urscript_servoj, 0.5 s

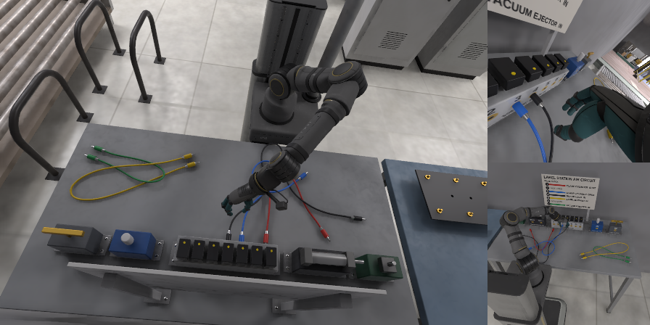R joints -48 50 -73 99 22 40 61, 534 -130 107, 15 2 -99, 18 -98 0, 29, tips 13 19 104, 20 60 106, 5 60 105. Torso joints 538. Base. Camera 804 -171 825, -52 6 -85, -7 99 11
servoj([-0.8405, 0.8657, -1.2717, 1.7347, 0.3824, 0.7046, 1.0730])
rq_move(164)
set_thumb([0.013, 0.019, 0.104])
set_index([0.020, 0.060, 0.106])
set_middle([0.005, 0.060, 0.105])
set_torso([0.538])
set_base([0.000, 0.000, 0.0000])

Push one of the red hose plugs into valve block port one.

servoj([-0.7732, 0.6336, -1.1144, 1.8248, 0.3227, 0.4779, 0.6666])
set_thumb([0.012, 0.018, 0.104])
set_index([0.020, 0.060, 0.105])
